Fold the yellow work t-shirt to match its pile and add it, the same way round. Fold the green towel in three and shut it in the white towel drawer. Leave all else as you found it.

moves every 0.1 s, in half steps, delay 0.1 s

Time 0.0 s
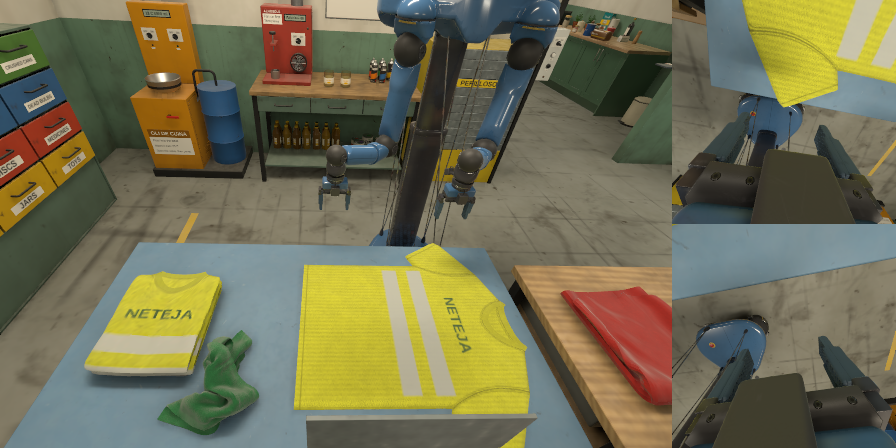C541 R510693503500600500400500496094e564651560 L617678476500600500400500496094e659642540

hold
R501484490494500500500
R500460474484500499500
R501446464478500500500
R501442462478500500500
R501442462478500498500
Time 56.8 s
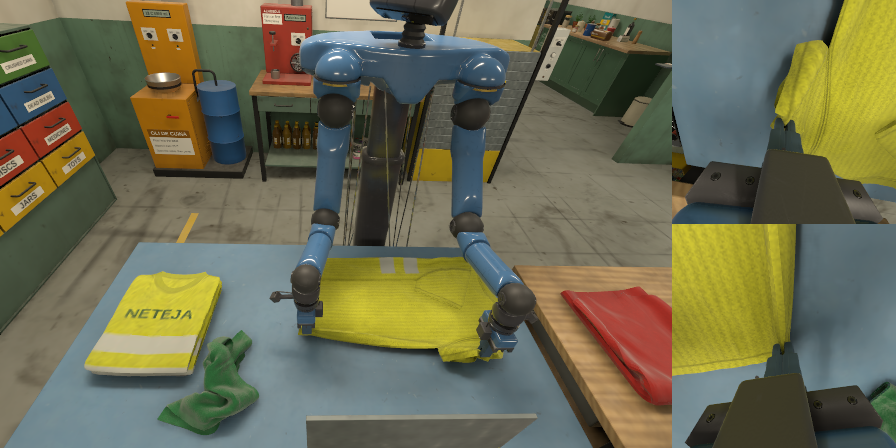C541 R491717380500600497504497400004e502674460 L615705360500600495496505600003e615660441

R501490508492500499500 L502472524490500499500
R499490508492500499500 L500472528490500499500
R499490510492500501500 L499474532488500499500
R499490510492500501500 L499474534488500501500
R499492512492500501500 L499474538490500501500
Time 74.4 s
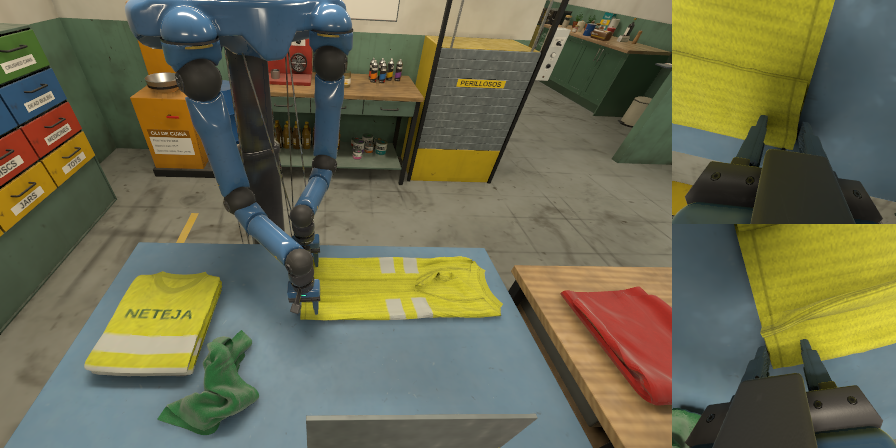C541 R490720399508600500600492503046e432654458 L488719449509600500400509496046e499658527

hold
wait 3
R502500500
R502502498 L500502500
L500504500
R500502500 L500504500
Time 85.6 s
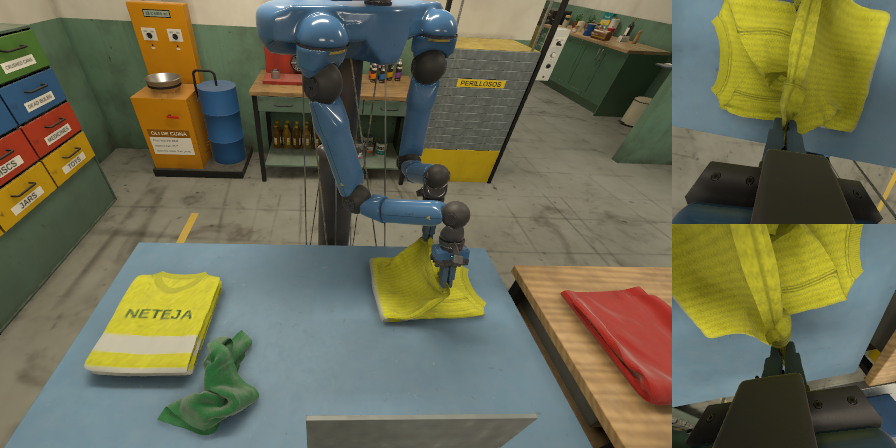C541 R595687402507597475600494505008e528651461 L593687453504598479400503496008e586659540

R532528503504500502500 L530528504508500505500
R530528504506500501500 L528528504508500505500
R528528504 L528528504507500507500
R530528504 L528530504507500509500
R530530504502500498500 L528530504507500509500
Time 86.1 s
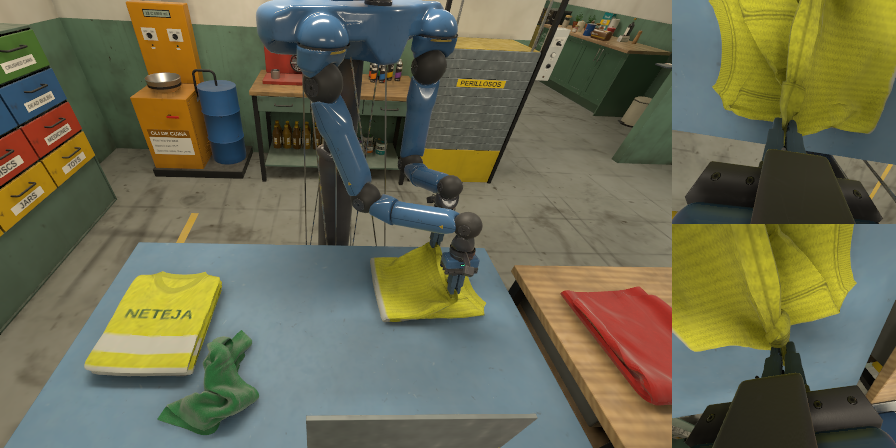C541 R604695403506598480600495505008e534647458 L602695454498599487400498496008e587659537

R530530504 L528530504505500512500
R528530504 L528532502505500512500
R528528504 L526532502505502512500
R528528504502500500500 L526530504505502512500
R528528504 L526528504505500512500
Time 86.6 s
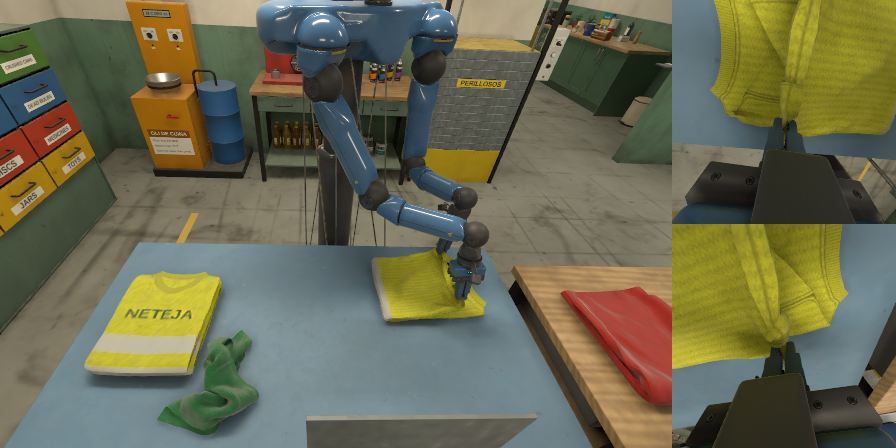C541 R612704404506598481600495505008e540644457 L609704455487599492401487497008e590658534

R526528502502500498500 L526528502505500512500
R526526502 L526528504507500509500
R526524502502500498500 L524524502507500509500
R524524502 L524522502505500512500
R522522502 L524520502503500512500
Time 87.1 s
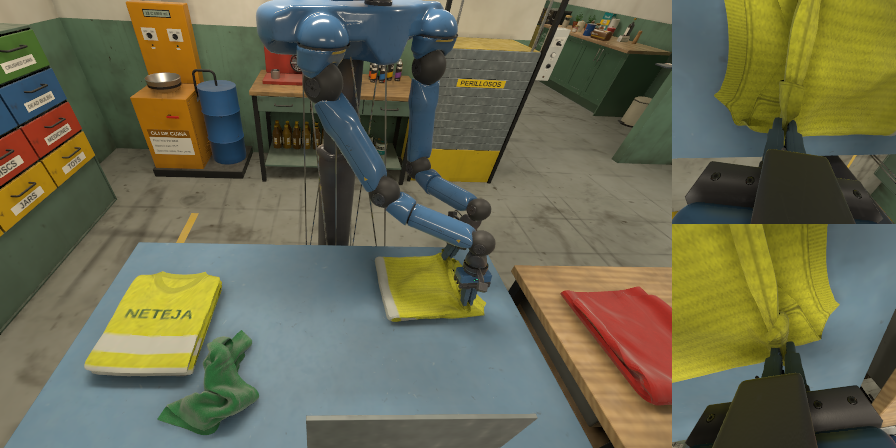C541 R620712405507598483600494504008e548638454 L617712455477597498403477496007e594657528

R522518502 L524520502501500512500
R522518500 L522518500499500510500
R518516501 L520514502499500510500
R510508501 L512508501
hold
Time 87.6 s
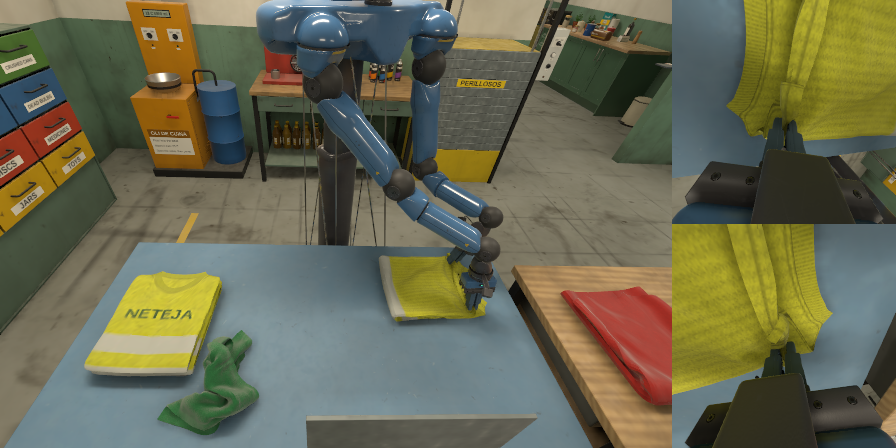C541 R626717405507598483600494504009e557628450 L623717456466594499406466496007e599656523

hold
hold
hold
hold
hold
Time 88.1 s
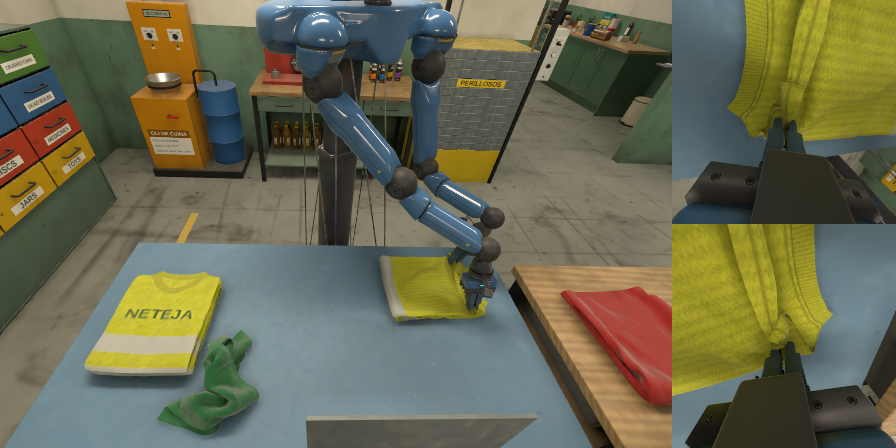C541 R626717405507598483600493504009e558627450 L623718456466594499406466496007e600656523

R500500500500500500521 L500500500500502500523
hold
R500498500 L500498500
hold
R502496500 L502496500
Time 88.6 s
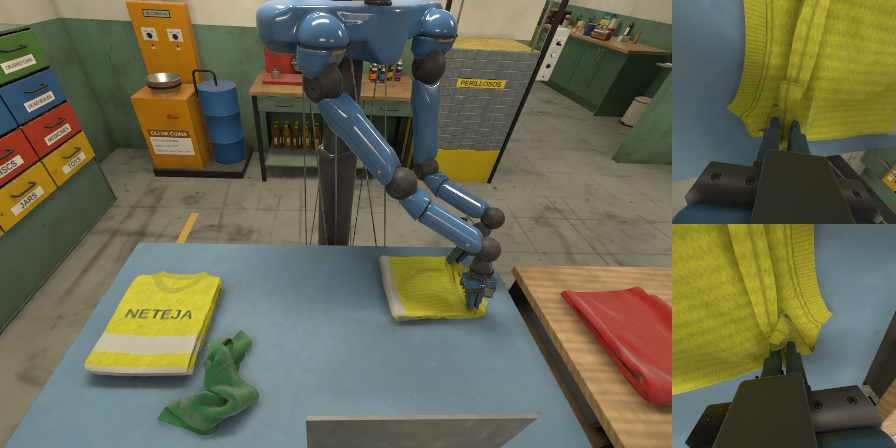C541 R626717405507598483600493504017e557627450 L623718456466594499406466497023e600656523

R502494500
R504492500 L506494501500500498500
R510490501 L510490501500500494500
R516484501 L516486501500500494500
R518482501 L520484500500500494500
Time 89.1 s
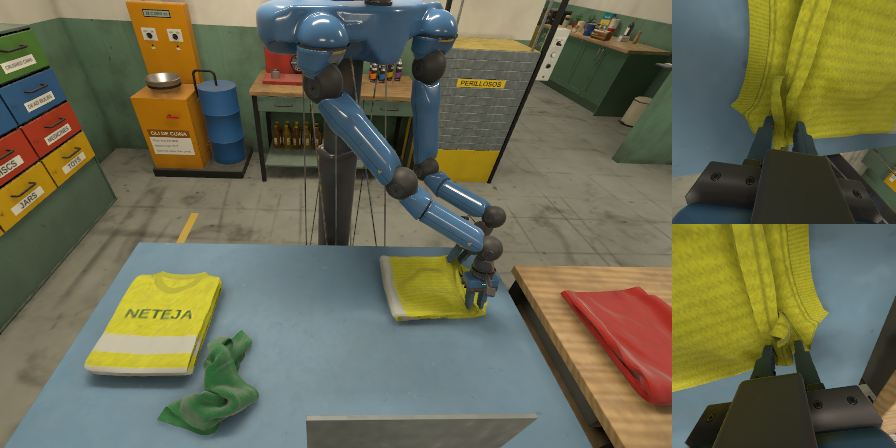C541 R627716405507598483600493504030e558627450 L625716456468595499405468497030e600656523

R516480501 L520482500501500494500
R512478501502500500525 L514480501501500494525
R504474500 L506474500499500492500
R496472500502500500500 L496470500497500488500
R490470501504500500500 L490466501497500488500
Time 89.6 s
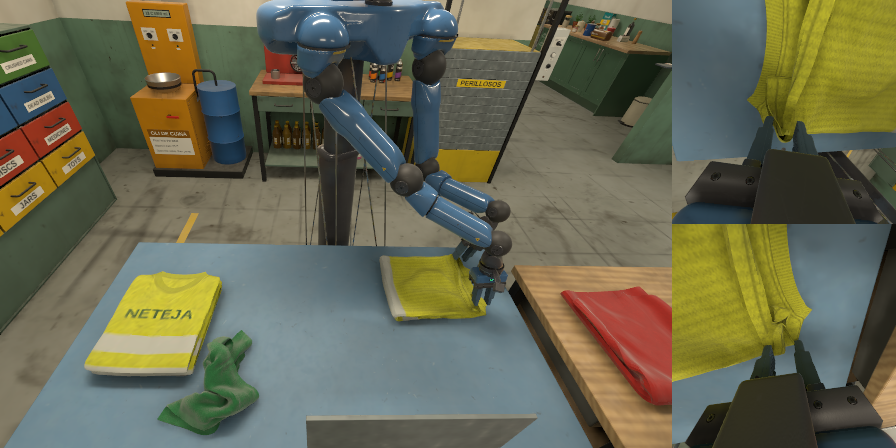C541 R631710405507598484600493504030e560624450 L629711456474597499404474497030e600656523

R486466501 L486464499497500488500
R484470501502500500500 L484466497497500488500
R484478499504500500500 L482474499499500488500
R482484499 L480482500499500490500
R480488500 L476488498497500492500
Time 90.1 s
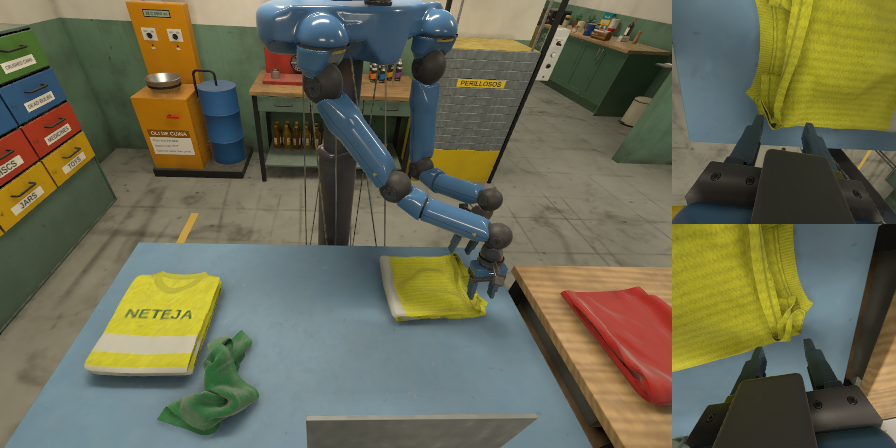C541 R627702405508599487600493504055e554632451 L625702456486599496401486497055e595657527

R474490500 L472492498498500494500
R468492499502500500500 L468492499500500494500
R464492499 L464490497500500494500
R462492497502500502500 L460492497500500494500
R456494498 L456492498498500494500
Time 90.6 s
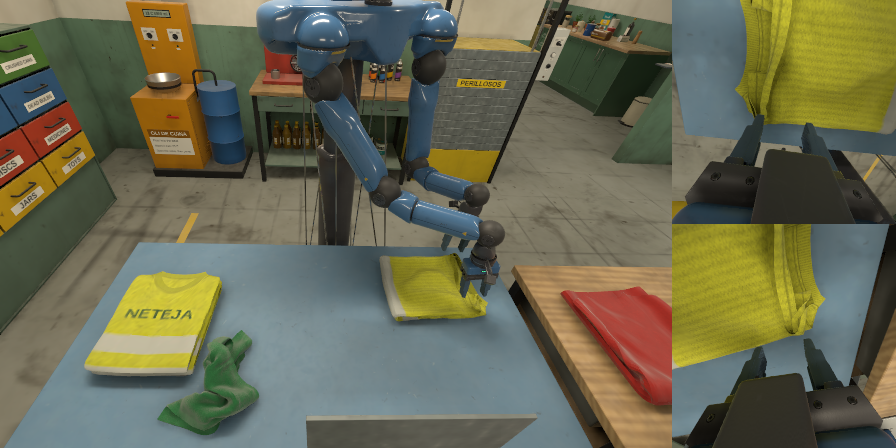C541 R620699405508599488600492504055e546638453 L617699455493600495400492497055e592658530

R452494498502500500500 L454492498498500494500
R448494498502500500500 L448494498500498494500
R444494497 L444494497499498492500
R439496495502500500500 L441496495498500494500
R437496495 L439496495498500494500
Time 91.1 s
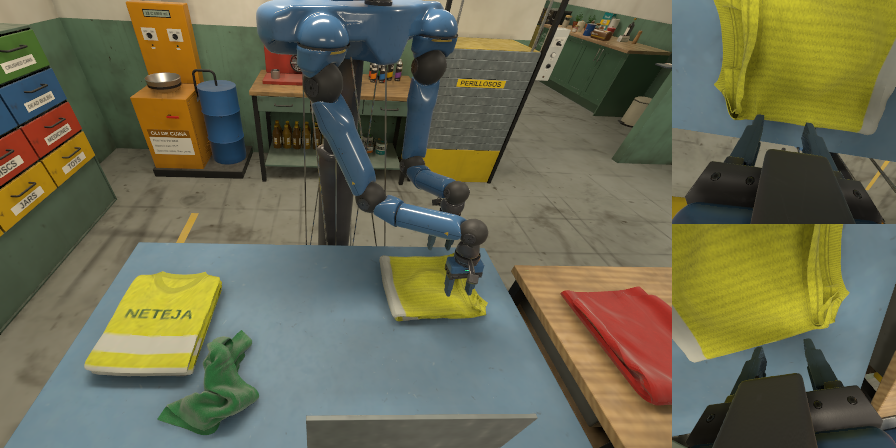C541 R604697404508599489600493504055e533647456 L602697454500600493400500496055e588658534

R433496495502500502500 L433498495500500494500
R429498496 L429498496500500494500
R425500494502500500500 L427498496498500494500
R427500494502500500500 L431498496498500494500
R456498498 L458498497
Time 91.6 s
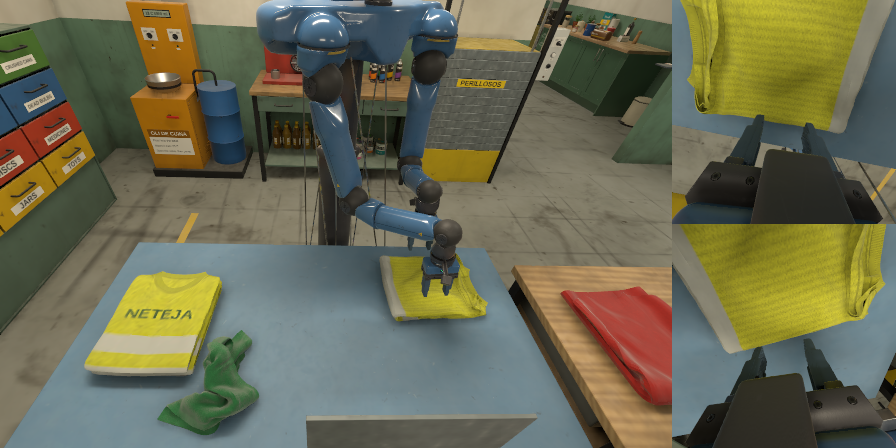C541 R587697403508599491600492504055e523652460 L585697453506599492400506496055e586658535

hold
L500500500
hold
hold
R498500500
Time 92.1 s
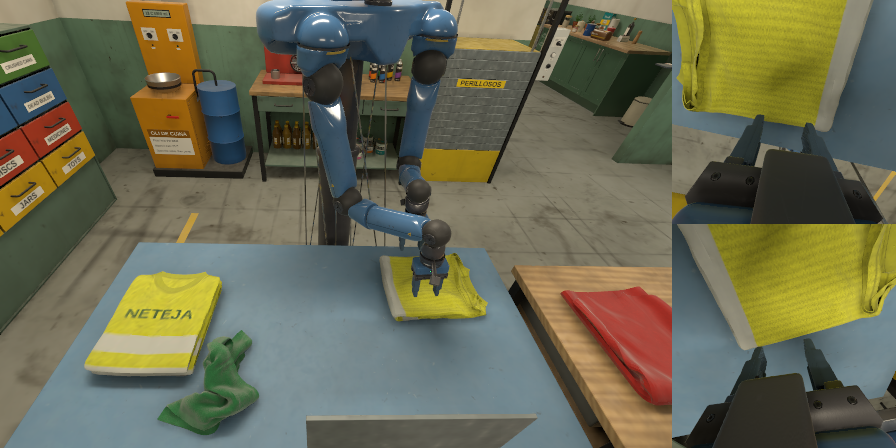C541 R581697402508599492600493504055e520653461 L579696452507599491400507496055e585658534

R496500500
R496500500 L500500500
hold
R500500500
hold
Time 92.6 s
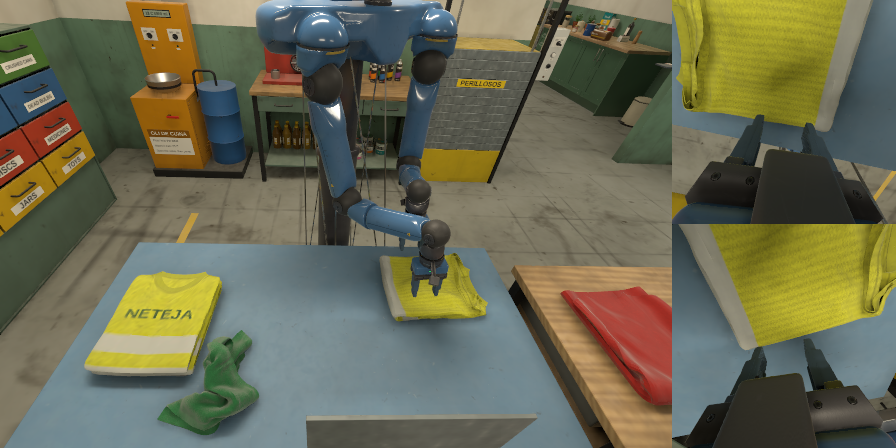C541 R581697402508599492600493504055e519653461 L579697452507599492400507496055e585658534

hold
B498497500
B494490500
B488480500
B483472500
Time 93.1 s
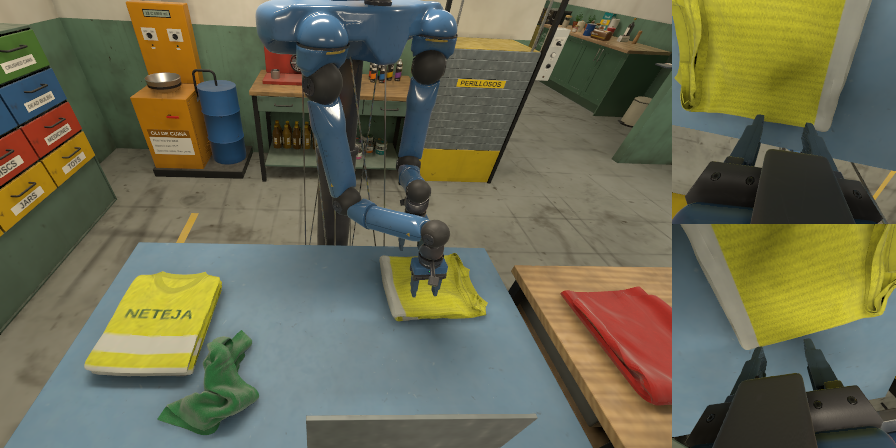C541 R579697402507599492600493504055e517653461 L578697452507599491400506496055e583658534

B480468500
B482471500
B487479499
B494490500
hold
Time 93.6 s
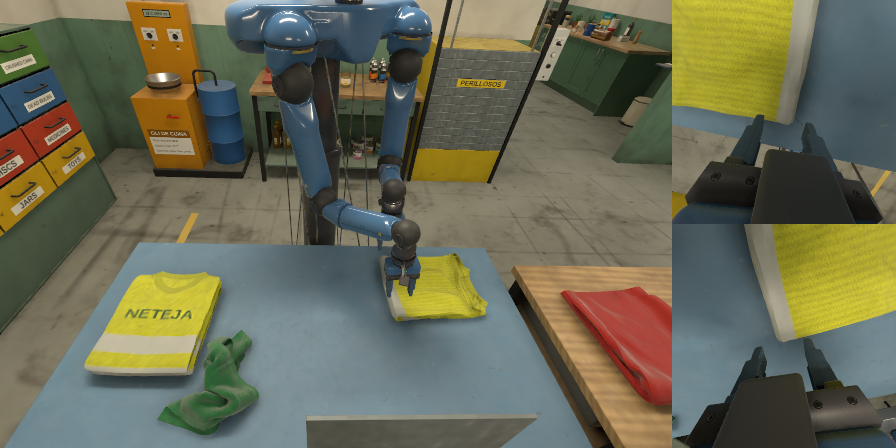C541 R559696401508599492600492504055e500653460 L558696451508599491400508496055e565658533

hold
hold
hold
hold
hold
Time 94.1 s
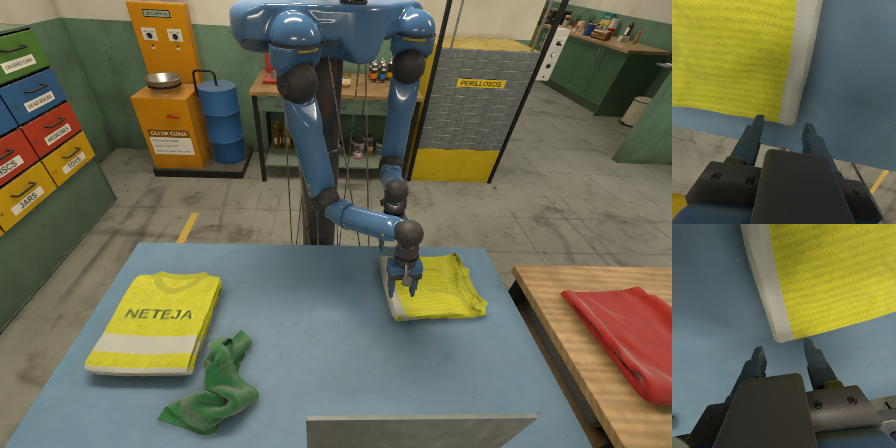C541 R562697401507599492600493504055e500653460 L560697451507599492400507496055e565658533

hold
hold
hold
R500516502504500498493 L496518502504500496493
R496532502507500493500 L490534503507500491500
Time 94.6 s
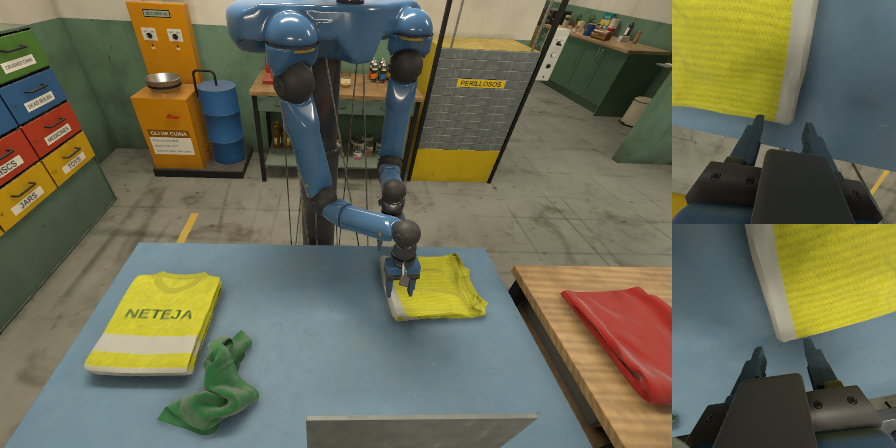C541 R561697401508599492600493504055e499653460 L559697451507599492400507496055e565658533

R494538502509500491500 L488538501509498491500
R498536500509500491500 L492536501509498493500
R500536500 L498534500506500496500
R502534500502500498500 L502534502
R502532502502500500500 L502532502502500500500
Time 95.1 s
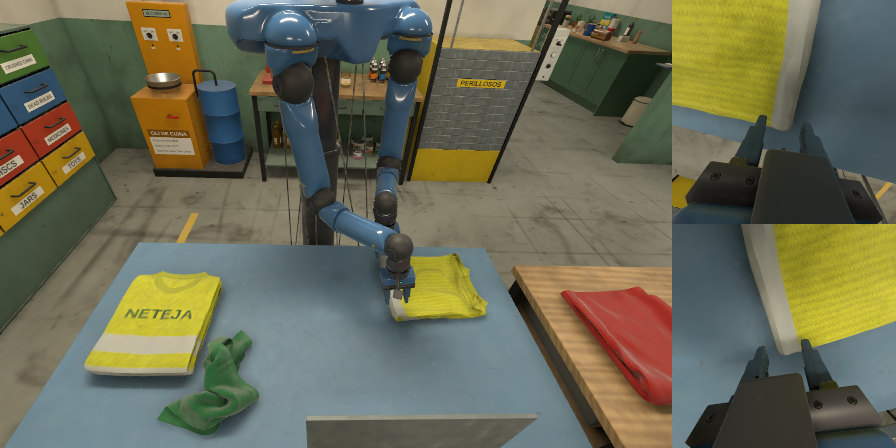C541 R560707402514599499599487503048e497654460 L557707452514599499401514496048e564658530

R500530502502500500500 L500530502
R500528502 L498528500
R498526500 L498526500
R500516500 L500516500
R500504500
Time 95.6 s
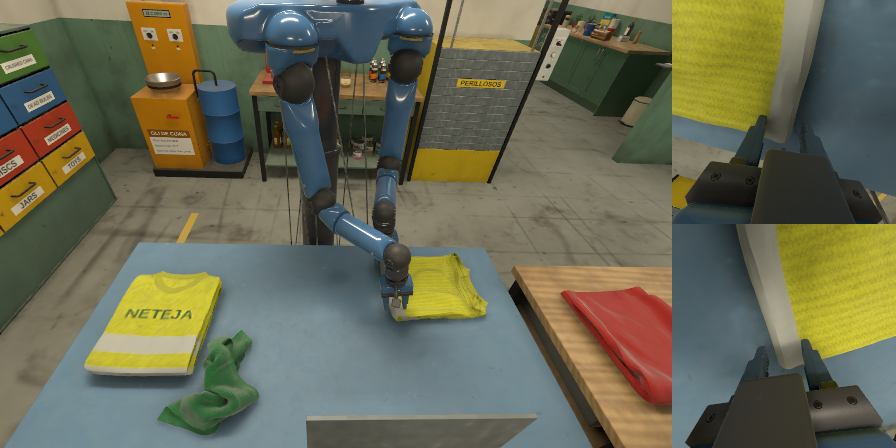C541 R560715402514599500599486503048e498654460 L558715452514599500401514496048e564658530

L500500502
hold
hold
hold
hold
L498500498
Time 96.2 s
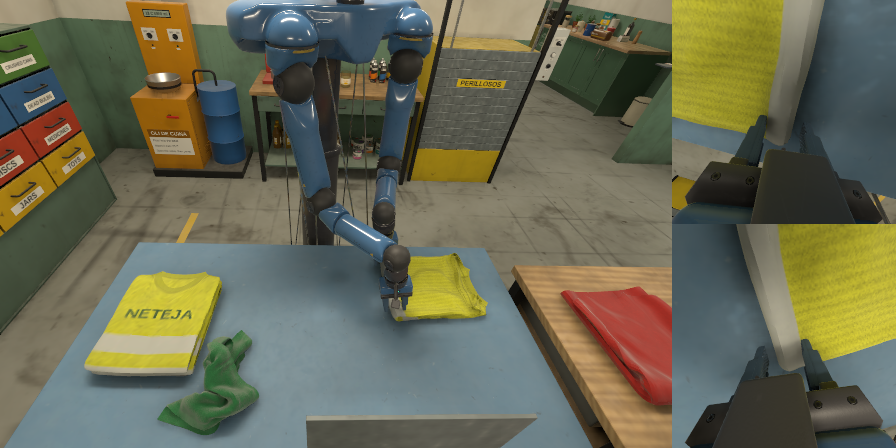C541 R560716402514599500599486503048e498654460 L558716452514599500401514496048e564658531

hold
L500498500
hold
hold
hold
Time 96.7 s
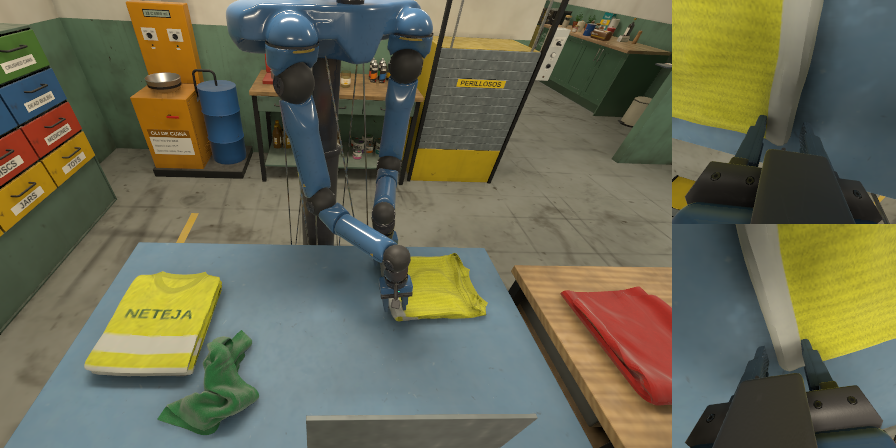C541 R560716402514599500599486503048e498654460 L557716452514599500401514496048e564658530

R500500500 L500502500
R500502500 L500504500
L500504500
R500502500 L500504500
R500502500 L500504500
R500502500 L500504500
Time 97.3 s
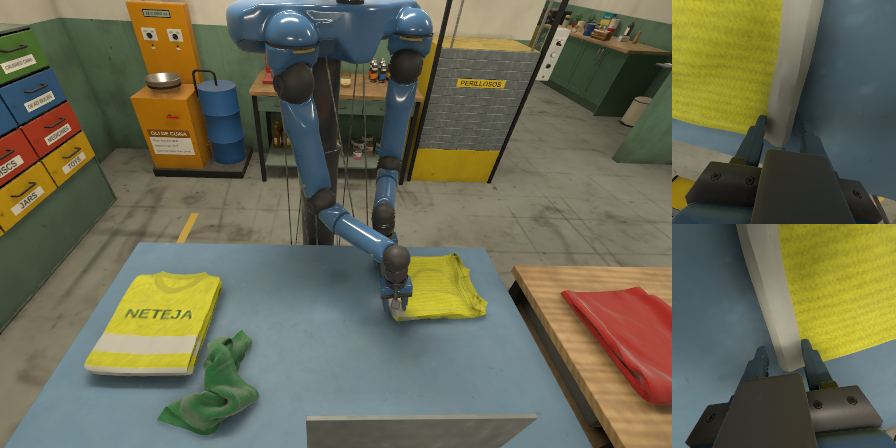C541 R560716402514599500599486503048e498654460 L557717452514599500401514496048e564658530

L500504500
R500502500 L500506500
hold
R500502502 L500504500
L500504500
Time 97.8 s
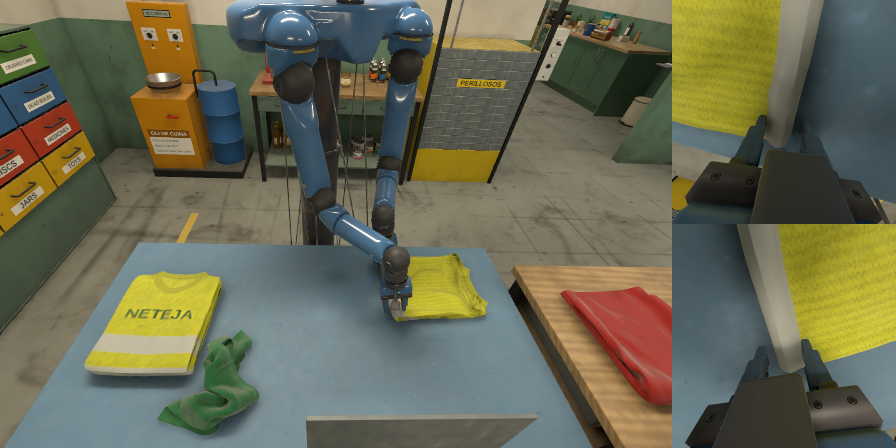C541 R560717402514599500599486503048e498654460 L557718452514599500401514496048e564658530

L500504502
R500502500 L498504502
L498506500
hold
hold
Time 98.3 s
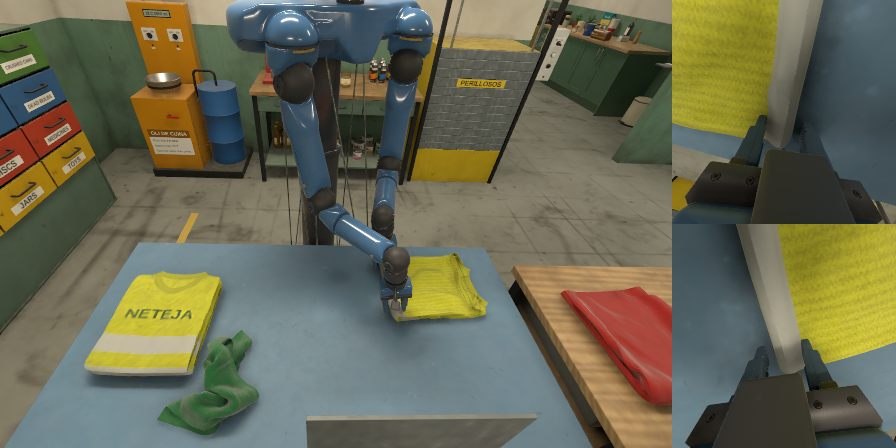C541 R561718402514599500599486503048e498654460 L557719452514599500401514496048e564658530

hold
R500508500 L500502500
R500520500 L500506500
R500520500
R500506500
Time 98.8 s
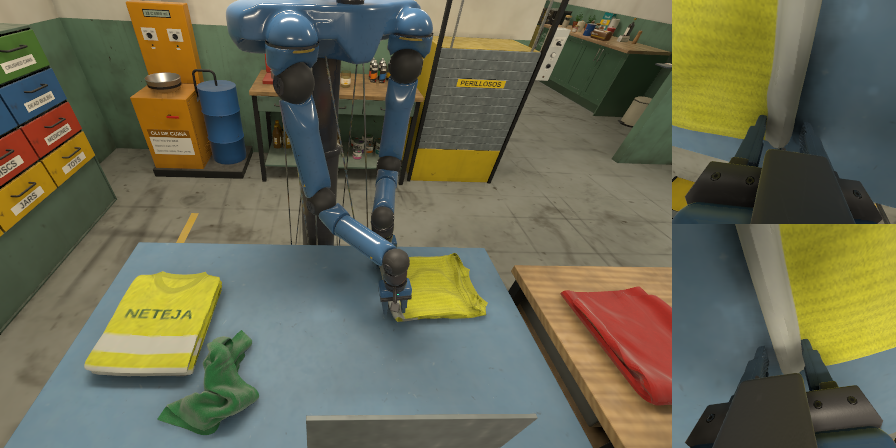C541 R561720402514599500599486503048e498654460 L557720452514599500401514496048e564658530

R498498500 L500502502
R498500500
R500504500 L500502500
R500504500 L500504500
R500506500
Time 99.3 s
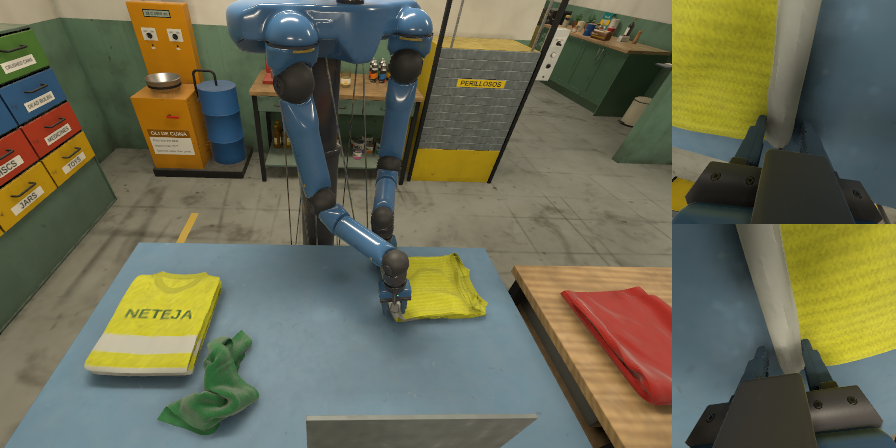C541 R561721402514599500599486503048e498654460 L557721452514599500401514496048e564658530

hold
L500502500
L500504500
hold
R498504500
R498506500
